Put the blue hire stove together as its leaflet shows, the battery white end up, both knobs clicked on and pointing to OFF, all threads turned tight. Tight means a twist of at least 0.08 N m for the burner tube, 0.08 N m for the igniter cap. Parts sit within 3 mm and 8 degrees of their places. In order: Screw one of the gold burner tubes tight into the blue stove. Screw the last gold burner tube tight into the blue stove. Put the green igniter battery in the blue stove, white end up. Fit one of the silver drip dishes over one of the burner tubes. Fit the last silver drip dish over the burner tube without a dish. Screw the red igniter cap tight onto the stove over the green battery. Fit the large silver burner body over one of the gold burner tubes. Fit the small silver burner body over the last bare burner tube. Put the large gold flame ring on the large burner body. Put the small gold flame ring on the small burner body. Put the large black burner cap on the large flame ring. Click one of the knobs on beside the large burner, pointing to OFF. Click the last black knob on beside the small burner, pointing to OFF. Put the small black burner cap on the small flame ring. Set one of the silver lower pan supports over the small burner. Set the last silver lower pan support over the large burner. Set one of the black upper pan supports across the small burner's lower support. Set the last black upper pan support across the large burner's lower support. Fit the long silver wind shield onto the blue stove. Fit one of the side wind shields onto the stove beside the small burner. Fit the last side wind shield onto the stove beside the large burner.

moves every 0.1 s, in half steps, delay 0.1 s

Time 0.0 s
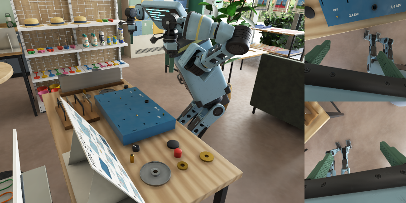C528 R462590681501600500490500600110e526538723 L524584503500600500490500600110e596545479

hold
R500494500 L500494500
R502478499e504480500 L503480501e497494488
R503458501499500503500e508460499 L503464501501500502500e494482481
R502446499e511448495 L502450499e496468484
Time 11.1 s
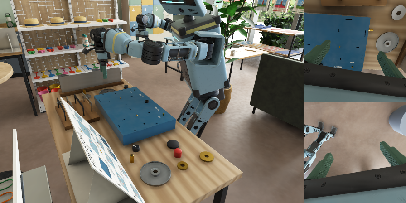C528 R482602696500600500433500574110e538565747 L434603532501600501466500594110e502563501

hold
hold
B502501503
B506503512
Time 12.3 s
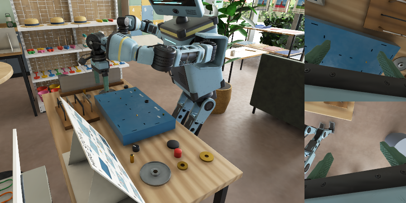C528 R443603649500600499415501552110e477565710 L444603478500600500441500581110e521563464

L499500498 B534523575
B532522572
B530520567
B527518559
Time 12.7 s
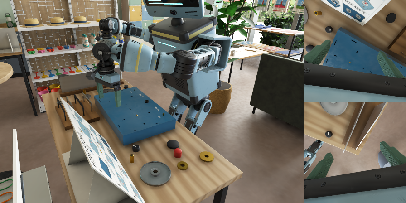C528 R423603605501600500405501531110e443565673 L463603439500600500424500565110e541563444

B524515552
B520512543
B515509531
B509506518
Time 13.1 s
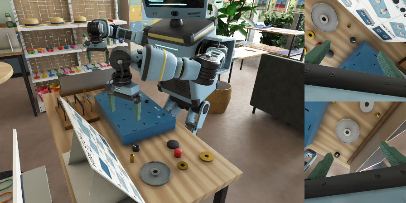C528 R416603575500600500401500517110e427565648 L480603416500600501415500553110e554563434

B503502507
hold
hold
hold
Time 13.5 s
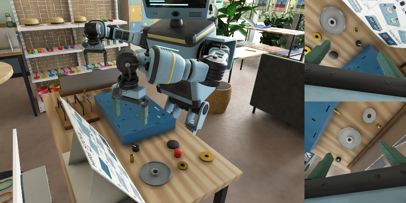C528 R416602571500600500401500515110e426565646 L483602414500600500414500551110e556563433

hold
hold
hold
R501500502
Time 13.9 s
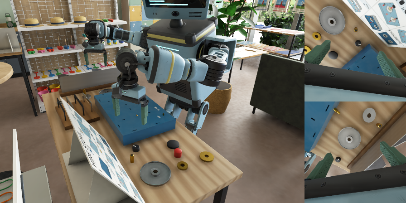C528 R416602571500600500401500515110e426565646 L483603413500600500414500551110e556563433

hold
hold
L502520499500500500489
L502542499500500500469
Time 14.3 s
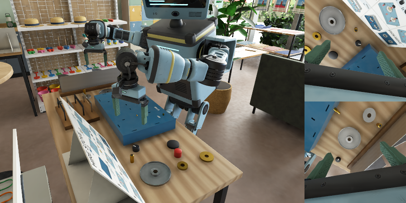C528 R416602571500600500401500515110e426565646 L483604414500600500414500551105e556564433

L504564498
L503578497500500500469
L504586498
L504588498500498500479
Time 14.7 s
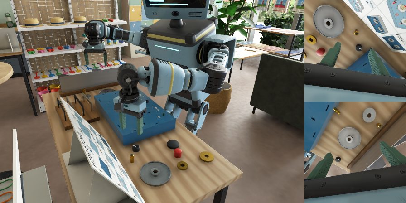C528 R416603571500600500401500515110e426565646 L484620413500600500414500551059e558572432

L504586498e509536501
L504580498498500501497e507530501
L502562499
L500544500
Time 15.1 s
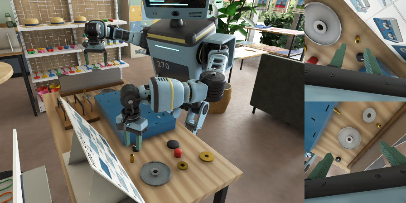C528 R416602571500600500401500515110e426565646 L484637413500600500414500550042e558580432

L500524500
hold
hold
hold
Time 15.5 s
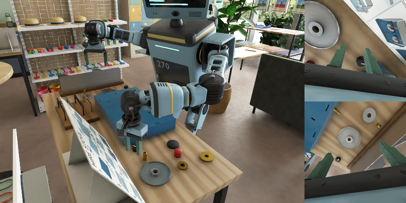C528 R416602571500600500401500515110e426565646 L484640413500600500414500550042e558581432

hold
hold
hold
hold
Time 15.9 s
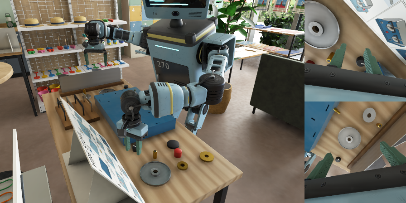C528 R416603571500600500401500515110e426565646 L484640413500600500414500550042e558581432

hold
L512486502501496502500
L526474506501492502500
L548480513500484500500
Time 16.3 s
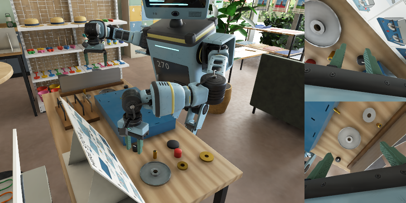C528 R416603571500600500401500515110e426565646 L487637413499600500412500548042e562580431

L569496519502476499500
L577502520502472499500
L572506518500474500500e578498490
L548516513500482500500e552500496
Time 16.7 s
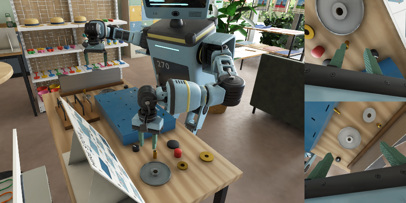C528 R416603571500600500401500515110e426565646 L503637417500600500405500530042e579580428

L525524507502492499500
L508516503
hold
L500502500500498500500
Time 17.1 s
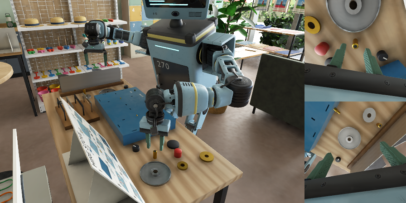C528 R416603571500600500401500515110e426565646 L506641418500600500404500527042e582582428

hold
L500500500500500500500
L500502500
L499518498
L499536498
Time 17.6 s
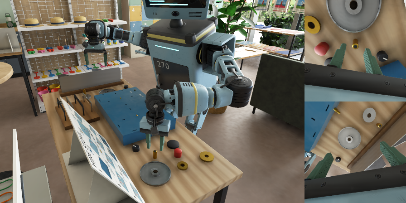C528 R416602571500600500401500515110e426565646 L506641418500600500403500526042e582582428

L500542500
L500536500
L500520500
L500506500
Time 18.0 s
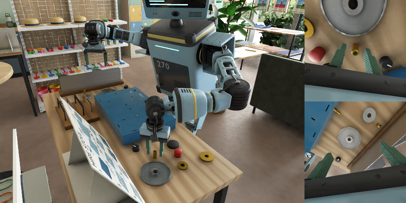C528 R416603571500600500401500515110e426565646 L506649418500600500403500526042e581586429

hold
L500500500500500500460
L500500500500500500460
L500500500500500500468
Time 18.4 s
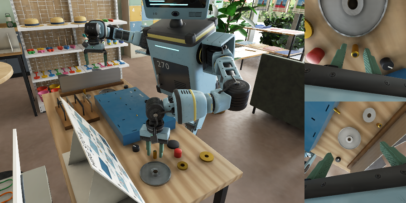C528 R416602571500600500401500515110e426565646 L506650418500600500403500526025e581586429

hold
hold
hold
L500472500
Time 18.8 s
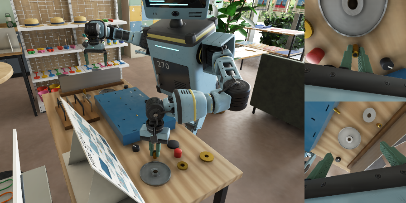C528 R416602571500600500401500515110e426565646 L506650418500600500403500526014e581586429

L501442502
L497416508500498500500e502460495
L492406518500492500500
L483414542500482500500
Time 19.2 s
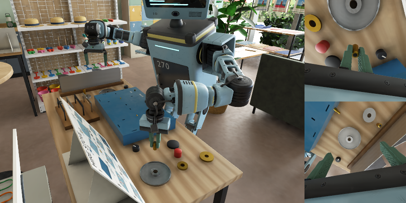C528 R416602571500600500401500515110e426565646 L505633420499600500403500524014e582578428

L474436569500474500500
L469462586500468500500
L465484594500464500500e458494502
L464496597500462500500e452498505
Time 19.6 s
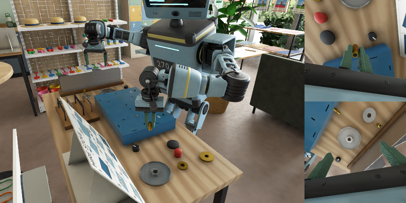C528 R416603571500600500401500515110e426565646 L499624438500600500400500500014e575576428

L464500597501462502500e447504509
L463500600501462502500e443504513
L465500599501464502500e437504515
L464500597501464502500e434506518
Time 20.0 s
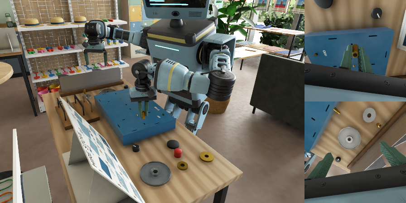C528 R416602571500600500401500515110e426565646 L491623460500600500404499472014e562576431

L467502594502464499500e434506523
L473508576500470500500
L482518551500480500500
L491524525501490502500
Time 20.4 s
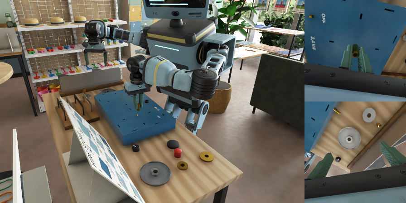C528 R416603571500600500401500515110e426565646 L485625476500600500412500452014e550578436

L498520505
L502512499
hold
hold
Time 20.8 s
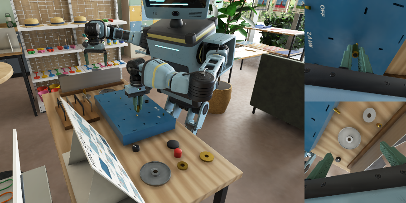C528 R416602571500600500401500515110e426565646 L485628477499600500413499451014e550580436

L493506499
L490512497
L493512499
L497510499
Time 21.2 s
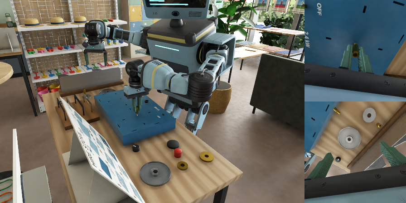C528 R416603571500600500401500515110e426565646 L484630477500600500413500451014e549581436

L500512500
L500512500
L500508500
hold
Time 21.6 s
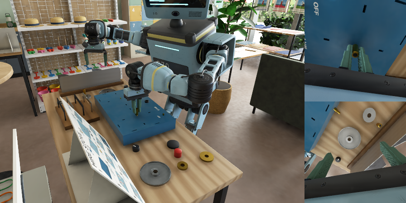C528 R416602571500600500401500515110e426565646 L484633477499600500413499451014e549582436

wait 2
L500504500
L500506500
L500508500
L501506502500506500500
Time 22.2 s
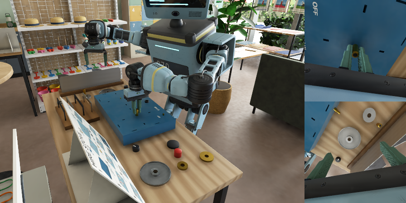C528 R416603571500600500401500515110e426565646 L484633477500600500413500451014e549583437

L500508500500544500500
L500508500499584498500
L500508500499602498500e499490498
L500508500501606497500e499488498
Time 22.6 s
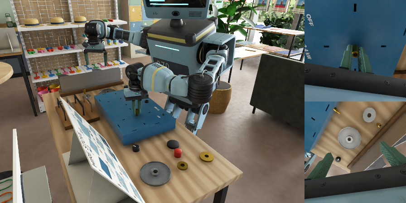C528 R416603571500600500401500515110e426565646 L484633477500600500400500490014e549581436

L500508500499608498500e499492498
L500508500499606498500e499496498
L500508500501606497500e498496501
L500508500499606498500e498494501
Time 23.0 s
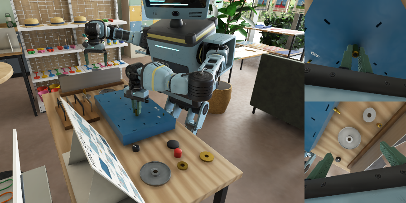C528 R416603571500600500401500515110e426565646 L484633477499600500424499565014e549579436

L500508500499604498500e498494501
L500508500499606498500
L500508500498606496500
L500508500498606496500
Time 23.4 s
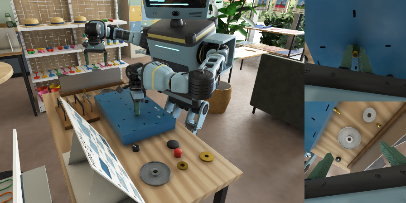C528 R416602571500600500401500515110e426565646 L484633477499600501494499600014e549578436

L500508500499606498500
L500508500499606498500e497492499
L500506500499606498500e496490500
L500506500497606499500
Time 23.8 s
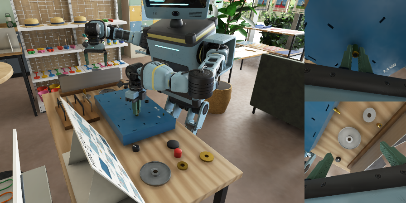C528 R416603571500600500401500515110e426565646 L484633477499600501568500574014e549576436

L500506500497606499500
L500506500497606499500
L500506500499608498500e498492501
L500506500499606498500
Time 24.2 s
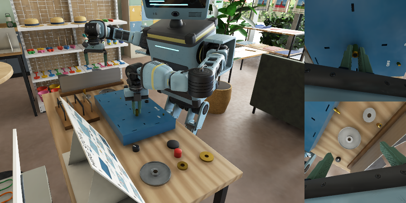C528 R416602571500600500401500515110e426565646 L484634477500600501600500503015e549575436

L500506500499606498500
L500506500499608498500
L500506500499608498500
L500506500499606498500e498492501
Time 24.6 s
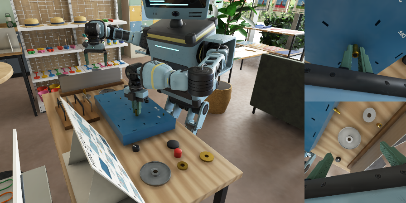C528 R416602571500600500401500515110e426565646 L484634477500600501571501430015e549575436

L500506500499608498500
L500506500499606498500
L500506500499606498500
L500506500499598498500
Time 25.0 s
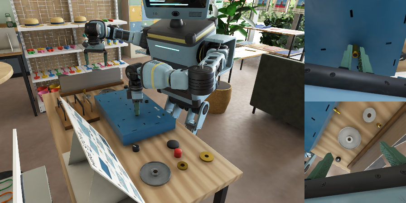C528 R416602571500600500401500515110e426565646 L484634477499600501499501400015e549574436

L500506500499562498500
hold
L500506500497504499500
hold
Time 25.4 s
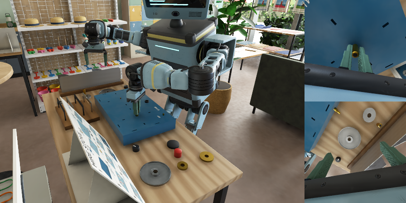C528 R416602571500600500401500515110e426565646 L484634477499600501463501407015e549574436

L500506500499500498510
hold
hold
hold
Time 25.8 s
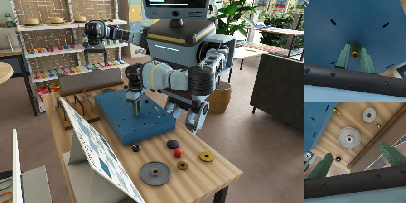C528 R416603571500600500401500515110e426565646 L484634477500600501462501407025e548574436

L500500500498494501500e500492500
L500500500498456501500e500494500
L500500500500416500500
L500500500501398502500
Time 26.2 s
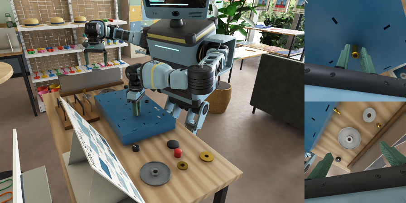C528 R416602571500600500401500515110e426565646 L484634477500600500485500401025e548574436

L500500500501394502500e502502499
L500500500500394500500
L500500500500394500500
L500502500498396501500e500502500
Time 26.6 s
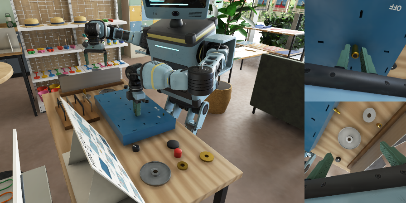C528 R416602571500600500401500515110e426565646 L484634477500600500561500421025e548575436

L500500500498396501500
L500500500501394502500
L500502500501394502500e502504499
L500500500500394500500
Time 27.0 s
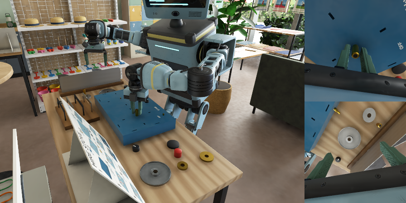C528 R416602571500600500401500515110e426565646 L484634477500600500599500489025e549576436

L500500500500396500500
L500502500501396502500
L500500500501396502500e500502500
L500500500500394500500
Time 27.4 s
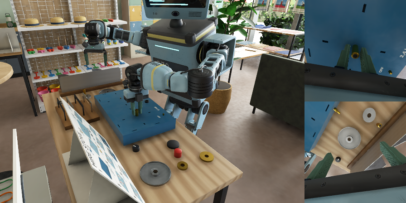C528 R416603571500600500401500515110e426565646 L484635477500600500577500564025e549577436

L500500500500394500500
L500500500500394500500
L500500500498396501500e500502500
L500500500499394503500
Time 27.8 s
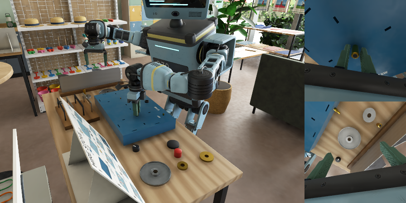C528 R416602571500600500401500515110e426565646 L484634477500600500508500600025e549578436

L500500500501394502500
L501502502501394502500e500506500
L500500500500394500500
L500500500500396500500
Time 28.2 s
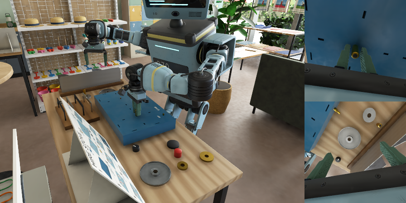C528 R416603571500600500401500515110e426565646 L484634477500600500433500574025e549580436

L500500500501402502500
L500500500501438502500e502502499
L500500500500480500500
hold
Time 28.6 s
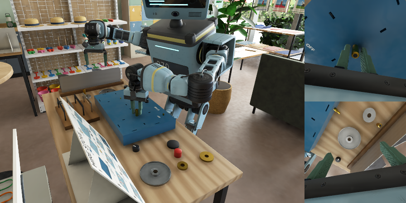C528 R416602571500600500401500515110e426565646 L484634477500600500404500526025e549581436

L500500500500500500475
hold
L500500500
hold
